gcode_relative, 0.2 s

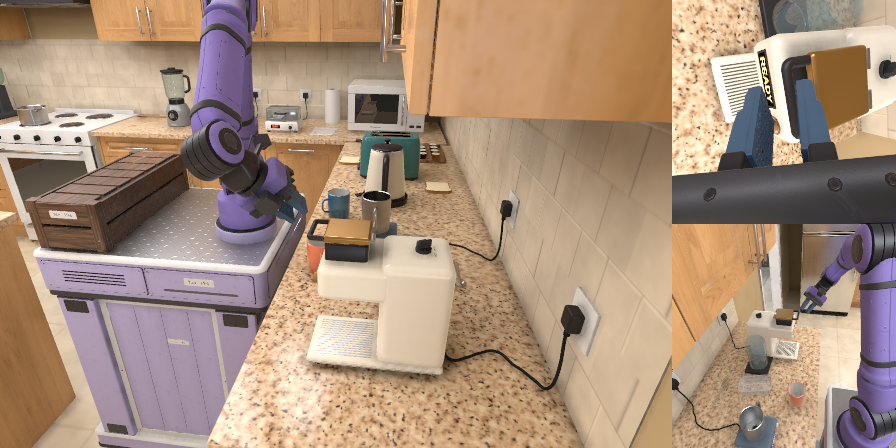R 493 -498 317, 54 49 -69, 79 0 62, 21. Camera 664 -1181 619, -12 89 -43, 99 14 0

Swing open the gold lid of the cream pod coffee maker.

G91 G1 X11.2 Y-1.0 Z-13.0
